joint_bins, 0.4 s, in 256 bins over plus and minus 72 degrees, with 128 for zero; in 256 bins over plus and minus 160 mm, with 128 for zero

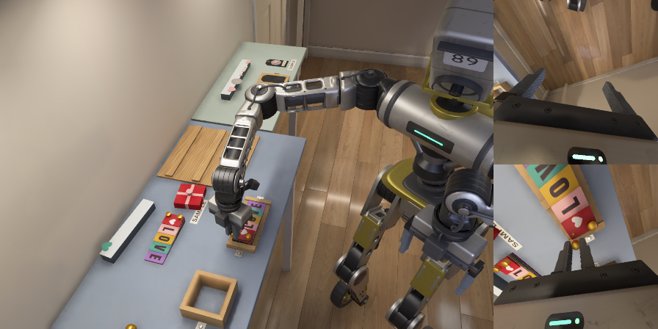R joints 82 45 -91 81 -95 83 -159, 516 -264 61, 0 0 -100, -27 96 0, 15. L joints 116 51 -93 118 113 -98 67, 357 187 268, 0 0 -100, 0 100 0, 110. Torso joints 437. Base. Camera 873 314 952, -43 -59 -68, -78 63 -5

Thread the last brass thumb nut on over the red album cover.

128 130 128 131 128 128 129 24 128 128 128 128 128 128 128 255 128 128 128 128
